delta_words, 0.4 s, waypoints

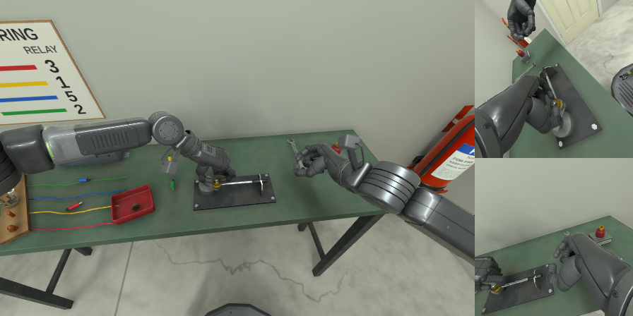R 150 404 364, -71 64 29, 37 0 93, 5, tips 17 33 106, 18 62 108, 7 44 74, -10 41 66, -21 39 59. L -60 483 365, 0 100 0, -100 0 -8, 9, tips 18 -30 106, 18 -64 108, 7 -44 65, -10 -42 57, -22 -41 52. Head 2 45. Camera 1405, 0 72 69, 100 0 0

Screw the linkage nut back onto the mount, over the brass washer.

R down 1 away 1 tipaway 0 close 1t500500500i501499499m500500500r500500500l501500499 L left 1 near 2 ccw 33 close 1t500499500i500501500m500500507r500500504l501500503 E500500
